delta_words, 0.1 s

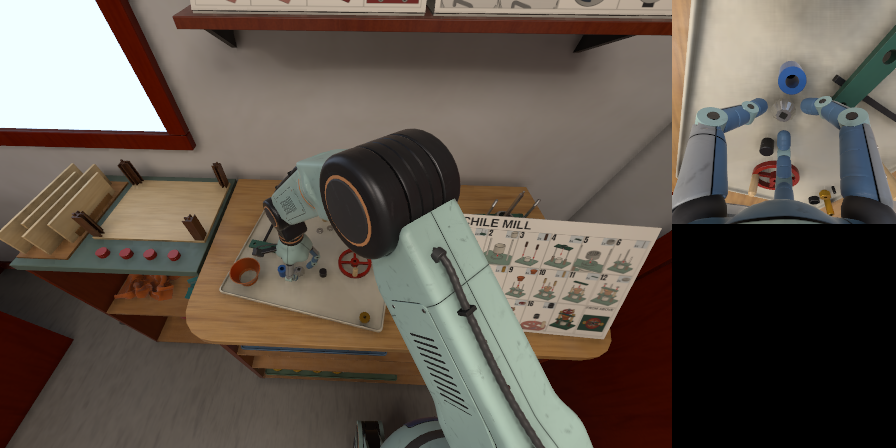R -108 669 386, 0 100 0, 25 0 97, 44, tips 0 -30 146, 26 15 146, -26 15 146. Base. Camera 701, 0 77 63, 100 0 0

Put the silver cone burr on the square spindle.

R down 13 tipaway 0 close 1t500500500i500500500m500500500 B500500500
